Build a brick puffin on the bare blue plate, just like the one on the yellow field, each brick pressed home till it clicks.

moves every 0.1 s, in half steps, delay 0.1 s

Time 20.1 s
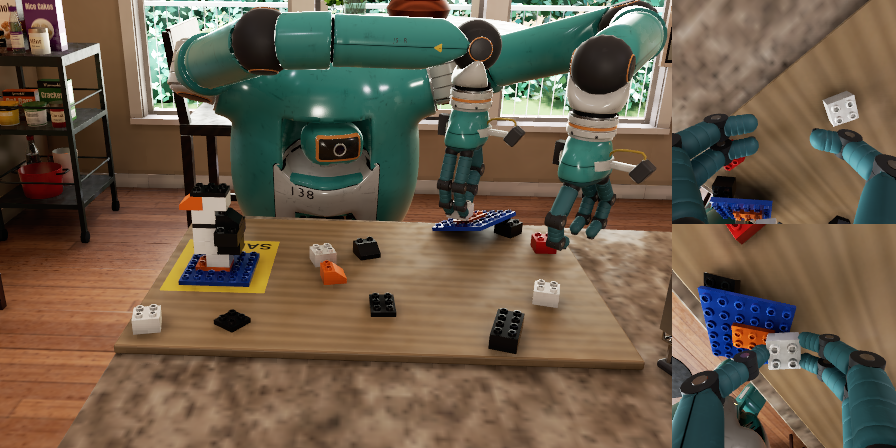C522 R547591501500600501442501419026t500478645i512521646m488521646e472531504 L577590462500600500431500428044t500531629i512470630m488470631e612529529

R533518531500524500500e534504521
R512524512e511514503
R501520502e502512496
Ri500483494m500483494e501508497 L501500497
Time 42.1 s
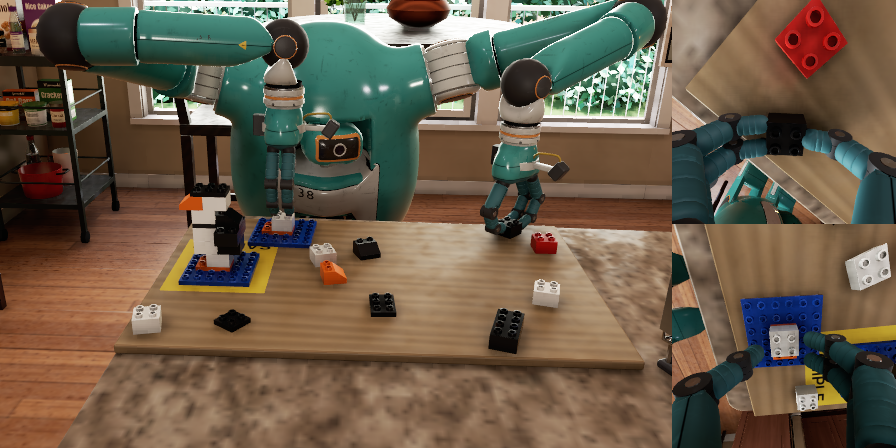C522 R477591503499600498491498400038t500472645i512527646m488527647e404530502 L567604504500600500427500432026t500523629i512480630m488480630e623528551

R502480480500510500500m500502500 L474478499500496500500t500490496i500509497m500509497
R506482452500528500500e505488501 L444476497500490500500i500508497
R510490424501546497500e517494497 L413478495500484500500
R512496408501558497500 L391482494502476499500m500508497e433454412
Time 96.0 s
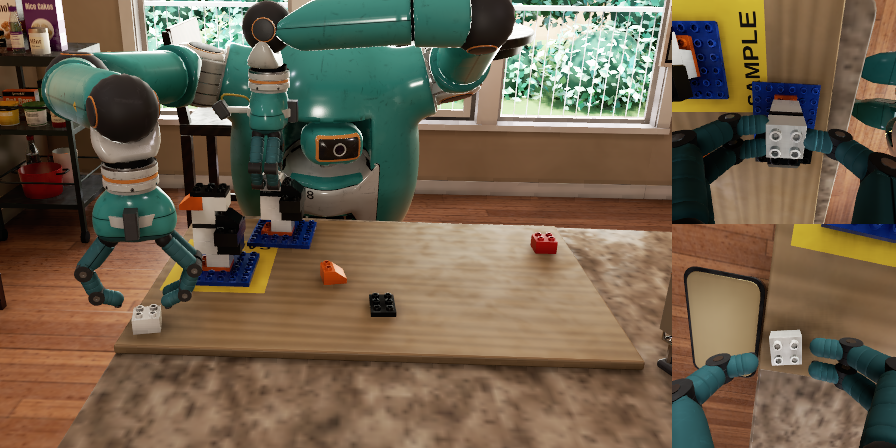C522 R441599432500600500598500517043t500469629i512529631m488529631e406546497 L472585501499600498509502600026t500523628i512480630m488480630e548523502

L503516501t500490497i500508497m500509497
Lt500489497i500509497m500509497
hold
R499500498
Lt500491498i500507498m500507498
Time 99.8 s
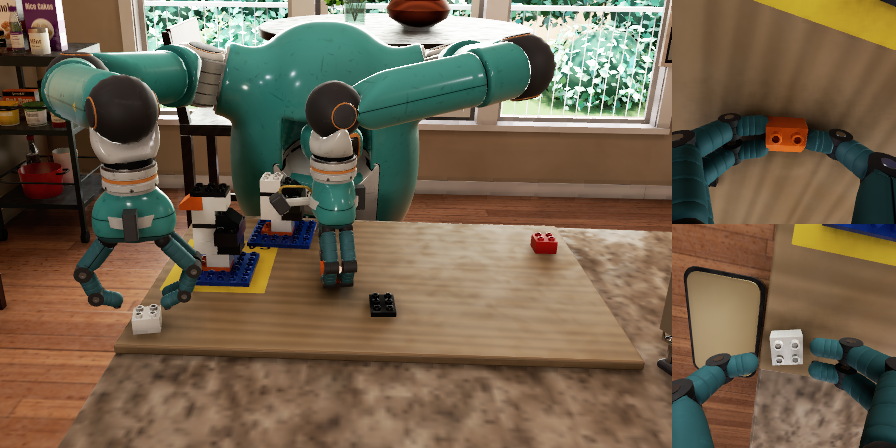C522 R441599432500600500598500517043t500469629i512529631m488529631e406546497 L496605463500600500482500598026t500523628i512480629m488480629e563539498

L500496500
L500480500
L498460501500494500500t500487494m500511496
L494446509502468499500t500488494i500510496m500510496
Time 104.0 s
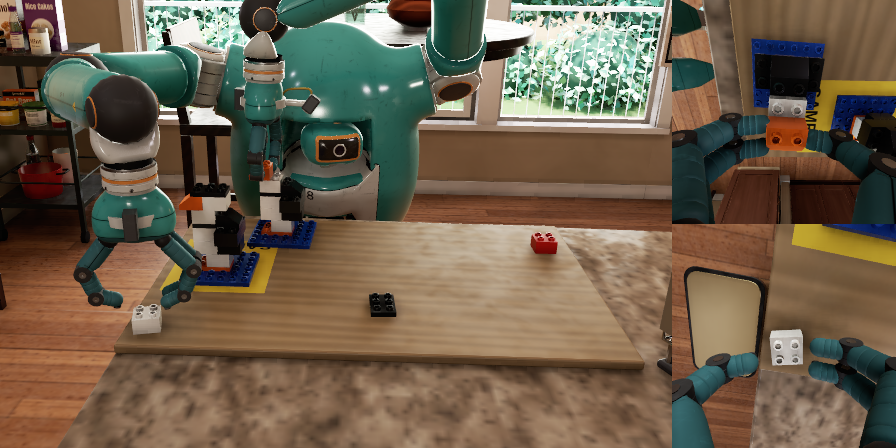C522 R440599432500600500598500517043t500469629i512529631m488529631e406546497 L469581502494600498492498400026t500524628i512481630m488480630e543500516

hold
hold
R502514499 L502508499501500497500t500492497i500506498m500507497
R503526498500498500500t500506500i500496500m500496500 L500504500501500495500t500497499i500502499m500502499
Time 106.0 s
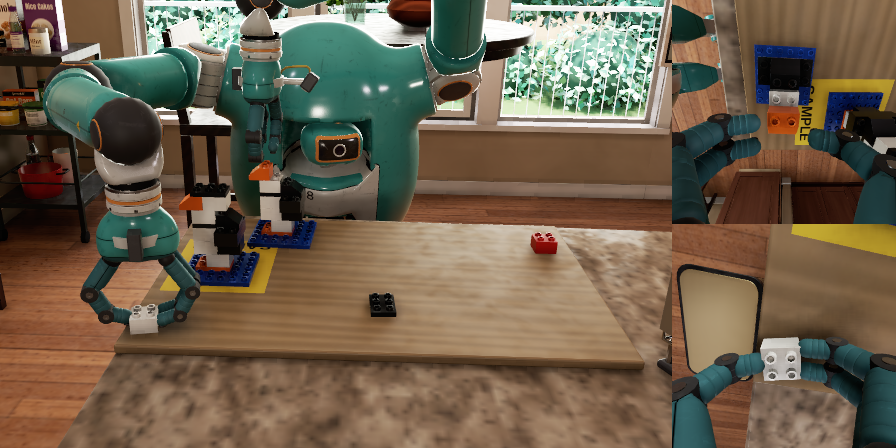C522 R441605432500600500598500518026t500476629i512519630m488519631e406549497 L470573501498600498490498401040t500529629i512472631m488472630e542498518

L556518426502542499500
Rt500508497 L568536412502558499500
R502498499m500493497 L570544408500570500500e550554463
R508488505500498500500i500493498 L569546409500576500500e545558466
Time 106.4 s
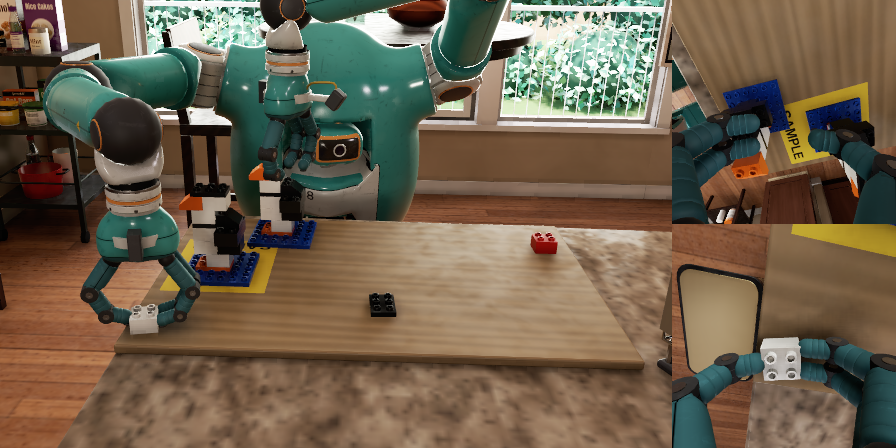C522 R441605432500600500598500518026t500476629i512519630m488519631e406549497 L482577485498600500456499410041t500529629i512472631m488472630e551506511

R518474510500494500500 L567546410500580500500e540560469
R542466526500484500500 L567546410498582501500e534560472
R567466541500474500500 L567546410498580501500e526554477
R583466552500466500500 L568548412497574499500e520554479
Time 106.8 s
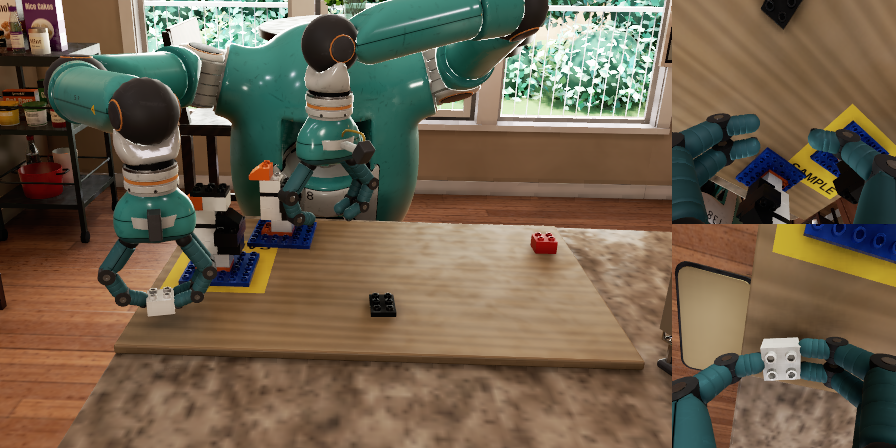C522 R448599436500600500596500526026t500476629i512519631m488519631e406547497 L496587465499600501414499449041t500529629i512472631m488472630e560518504

R591464557503458501500 L566548416497568499500
R590468563503452501500 L557546428499554498500
R587462566502448499500e530474496 L544538441498540501500
R575462576502446499500 L527532463498524501500
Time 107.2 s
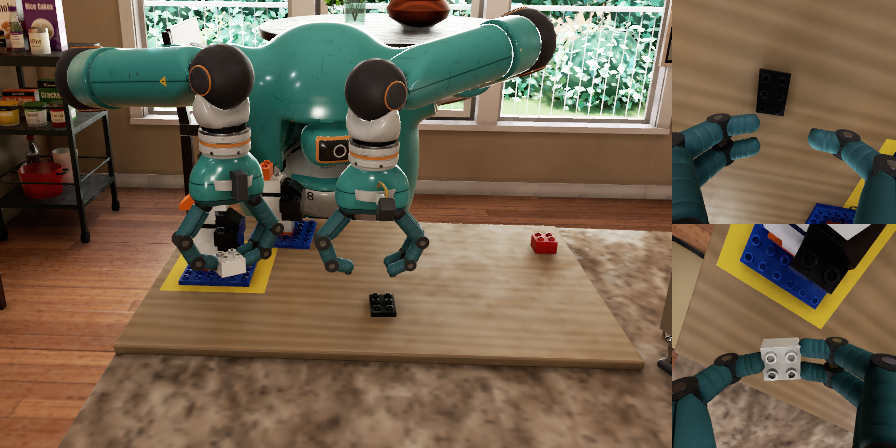C522 R469591450500600500580500560026t500476629i512519631m488519631e412542496 L510598446500600501400500495041t500529629i512472631m488472630e563532499

R561460589503446501500 L514526480497512499500
R541464599501446502500 L503518493
R523460603500446500500 L499504498
R504464607502448499500 L498500501500500500500
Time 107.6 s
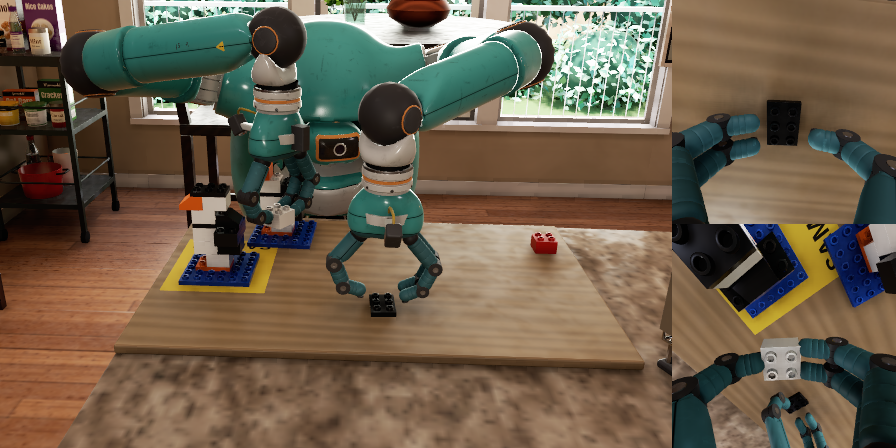C522 R479582471499600500550501587026t500476629i512519631m488519631e412538497 L512601444500600500400500500041t500529629i512472631m488472630e562535499

R494466609503450501500e475478513
R489468605503456501500e478476514 L500500500
R489474601503464501500e481482511
R491488585503472501500e486488508
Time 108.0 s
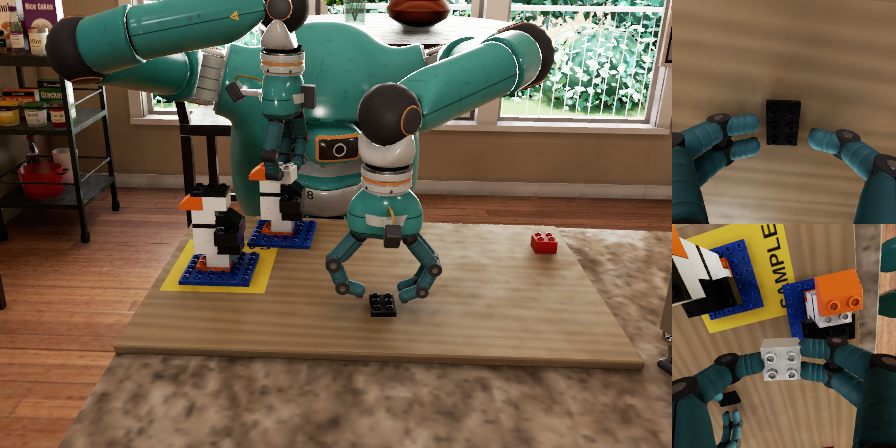C522 R478576491499600500521501598026t500476629i512519631m488519631e408534499 L512602444500600500400500500041t500529629i512472631m488472630e562535499

R493500565503480501500
R496514535
R498522513502498499500
R500516500
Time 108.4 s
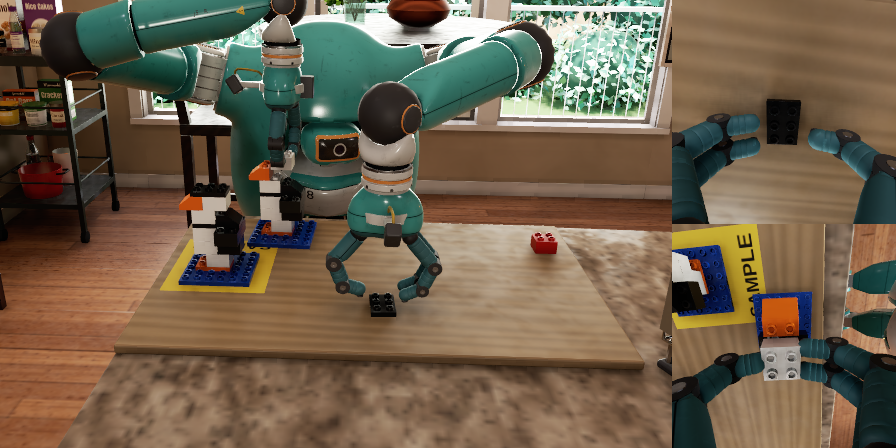C522 R477577503498600500509500600026t500476629i512519631m488519631e405533500 L512601444500600500400500500041t500529629i512472631m488472630e562535499

hold
hold
R500500500
R500502500
R500504500503500501500
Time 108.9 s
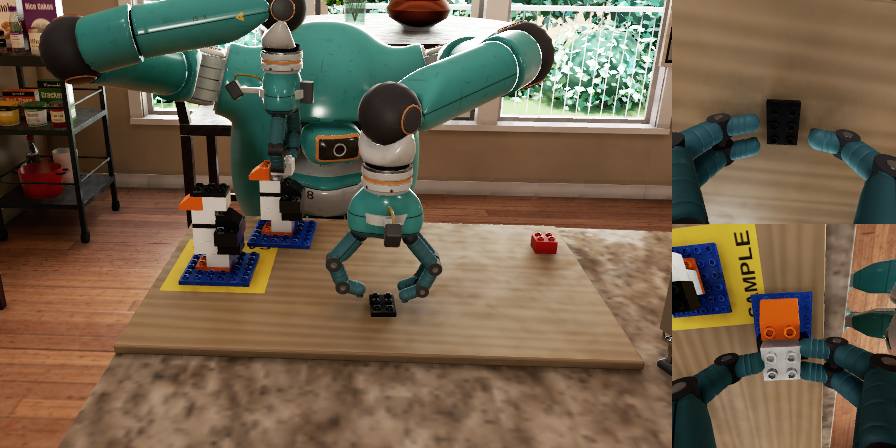C522 R477578503499600500509500600026t500476629i512519631m488519631e405534500 L512601444500600500400500500041t500529629i512472631m488472630e562535499

R497504499
R497504499
R497504499
R498504501
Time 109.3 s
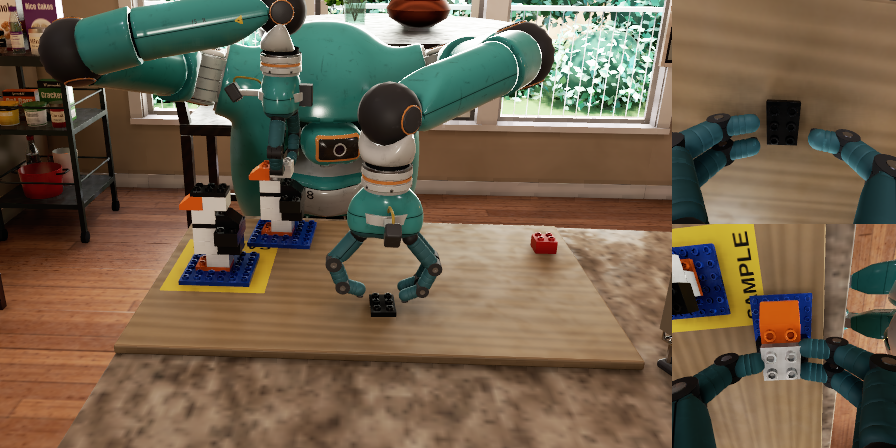C522 R476579503498600502509498600026t500476629i512519631m488519631e405535500 L512601444500600500400500500041t500529629i512472631m488472630e562535499

R498506501
R500506500501500497500
R499508498500500493500
R497510499499500491500
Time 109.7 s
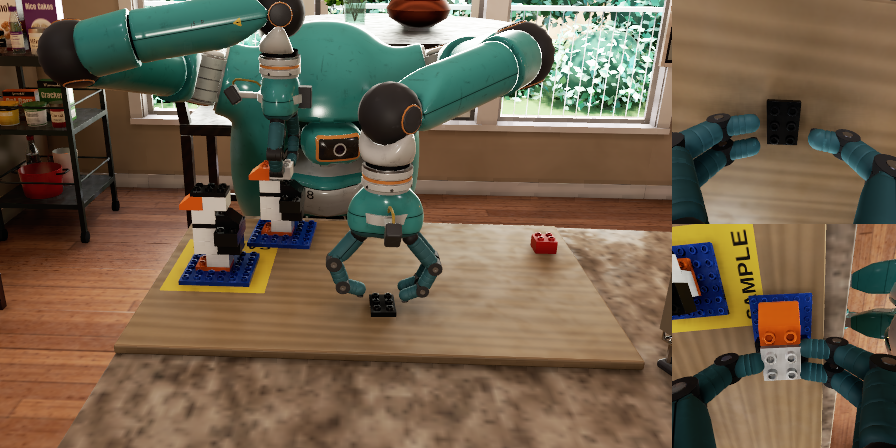C522 R476580503500600502509498600026t500476629i512519631m488519631e404536500 L512601444500600500400500500041t500529629i512472631m488472630e562535499

R497510499499500491500
R500510500
R500510500
hold
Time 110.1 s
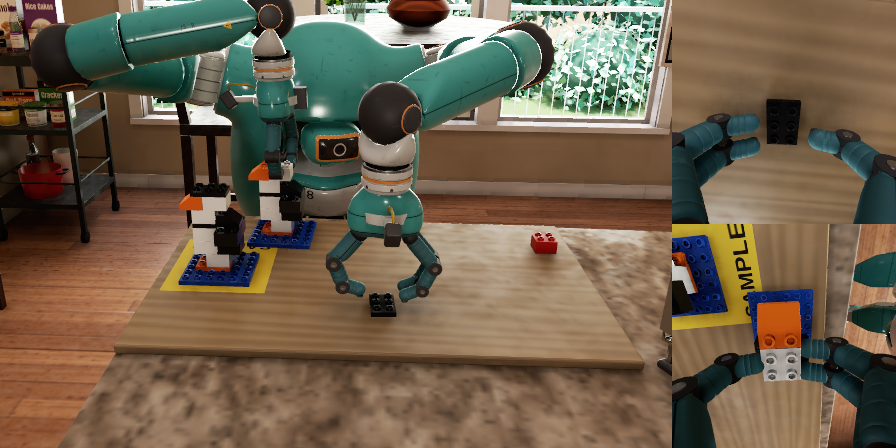C522 R476581503505600501509499600026t500476629i512519630m488519630e401537501 L512601444500600500400500500041t500529629i512472631m488472630e562535499

Ri500493497
Rt500509497m500492497
Ri500492497
Rt500507498i500494498m500494498
R497506499501500502500t500502499i500498499m500498499 L501508497
R500504500500500504500t500499500i500501500m500501500 L500516496500498500500
R500502500501500506500t500498500i500502500m500502500 L500518496
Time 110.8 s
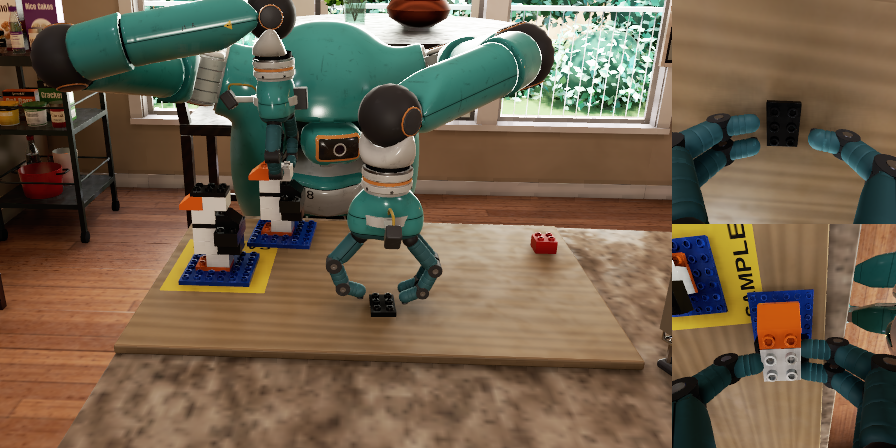C522 R476581503503600501509499600028t500475628i512520630m488520630e402537501 L512603443500600500400500500041t500529629i512472631m488472630e562536498

R500500500t500497500i500503500m500503500 L501514497t500495500i500504500m500504500
R500498500499498503500t500496500i500504500m500504500 L500508500t500494500i500510500m500510500
R500496500499498503500t500496501i500505501m500506500 L501504502i500505500m500506500
R500488500t500499501 Li500505500m500505500
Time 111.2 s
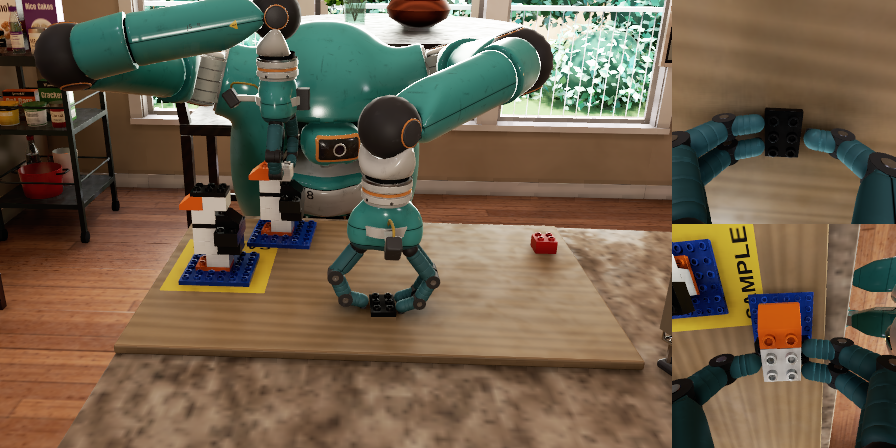C522 R476581503500600501509499600036t500471629i512524630m488524631e403536500 L512605443500600500400500499029t500524629i512478631m488479630e562537498

R500478500t500501501 Lt500503500i500501500m500501500
R500472500m500501500 Lt500501500
R500470500i500501500 Lt500499499i500502499m500502499
R500480500 Lt500496499i500504499m500504499
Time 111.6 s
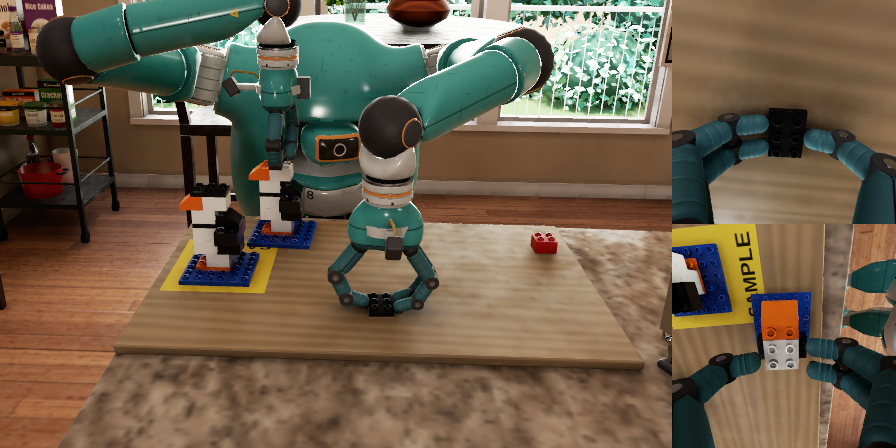C522 R476576503500600501509499600038t500471630i512526631m488527631e404534500 L512605443500600500400500499029t500526629i512479631m488479630e562537498

Li500504499
hold
hold
R491488494t500496500i500504500m500504500 L497482502500494500500
R477474486t500492505i500513510m500512510e479480515 L492460510500488500500
